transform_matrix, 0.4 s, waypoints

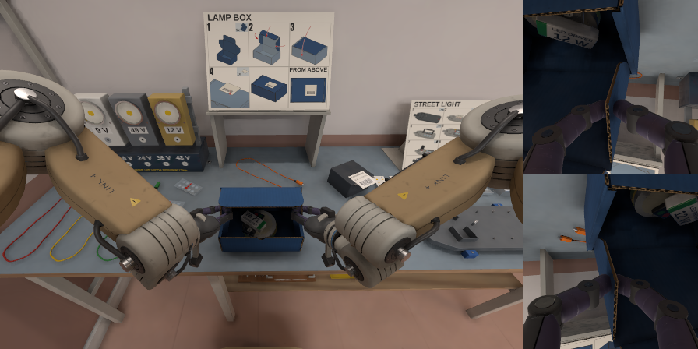R 443 -109 945, 81 26 -52, -23 96 14, 0, tips 0 -6 144, 0 7 145. L 441 110 947, 82 -25 -52, 21 97 -14, 1, tips 0 10 144, 0 -7 145. Base. Head 0 41. Camera 106 0 1369, 75 0 -66, 0 -100 0
right matrix: -0.534 -0.226 0.815 0.443 -0.005 0.964 0.265 -0.109 -0.846 0.138 -0.515 0.945; gripper: 0.000; thumb: 0.000 -0.006 0.144; index: 0.000 0.007 0.145
left matrix: -0.536 0.211 0.817 0.441 -0.007 0.967 -0.255 0.110 -0.844 -0.142 -0.517 0.947; gripper: 0.001; thumb: 0.000 0.010 0.144; index: 0.000 -0.007 0.145
base: 0.000 0.000 0.000
head: 0.001 0.720

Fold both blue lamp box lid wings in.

right matrix: -0.533 -0.228 0.815 0.442 -0.005 0.964 0.266 -0.109 -0.846 0.138 -0.515 0.945; thumb: 0.000 0.018 0.130; index: 0.000 -0.031 0.118
left matrix: -0.537 0.212 0.817 0.442 -0.004 0.967 -0.253 0.110 -0.844 -0.139 -0.518 0.948; gripper: 0.005; thumb: 0.000 0.012 0.143; index: 0.000 -0.009 0.144
